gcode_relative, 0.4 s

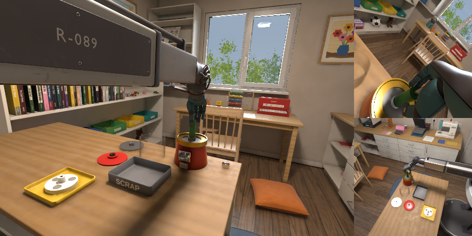R 810 -81 187, 0 0 -100, 99 13 0, 36, tips 15 21 122, 21 72 123, 4 73 123, -12 74 119, -28 79 107. Base. Camera 82 -237 380, 93 28 -24, 30 -95 4

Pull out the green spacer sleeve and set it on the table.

G91 G1 X0.7 Y-0.6 Z-0.9 A0.0 B0.0 C0.0 S6.9
M100 (thumb) 0.1 3.7 0.2
M100 (index) 0.0 -5.6 0.2
M100 (middle) 0.0 -6.9 0.1
M100 (ring) 0.0 -7.1 0.1
M100 (little) -0.2 -9.7 0.0
